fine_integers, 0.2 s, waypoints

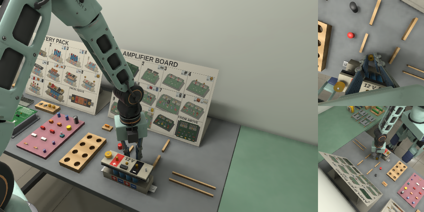R 431 100 26, 0 0 -100, 84 -54 0, 20. Base. Camera 81 -350 675, 58 55 -59, 70 -72 2
43122,9969,2578,27545,15035,-22,1957,0,0,0

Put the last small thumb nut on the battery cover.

43122,9969,3678,27480,15155,-22,987,1,-1,0
